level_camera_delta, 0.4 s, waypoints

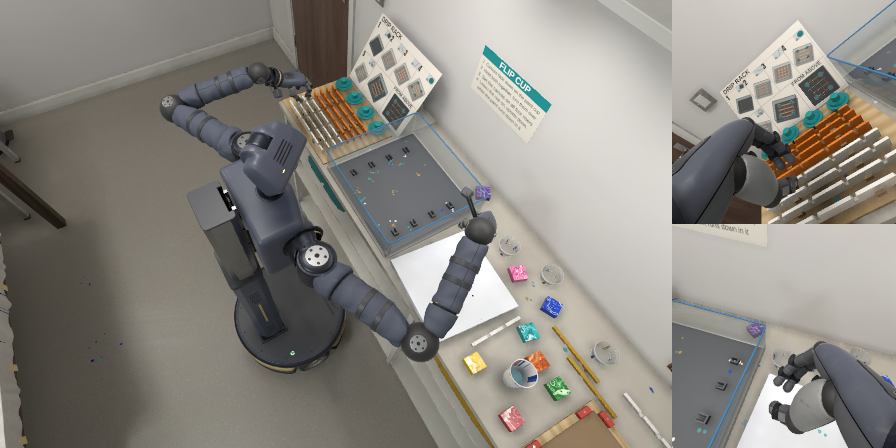R 391 1056 607, -28 89 36, 91 12 40, 18, tips 15 30 124, 23 63 126, 6 63 126, -10 40 66, -21 39 60. L -126 1096 1186, 23 97 12, -86 26 -45, 13, tips 15 -33 124, 24 -61 126, 6 -61 125, -10 -40 66, -21 -39 60. Base. Camera 1274, 0 87 50, 100 0 0

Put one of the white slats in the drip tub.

R500500500500500500501t500500500i500500500m500500500r500500500l500500500 L496636500500500500501t500500500i500500500m501500500r500500500l501500499 B500500500
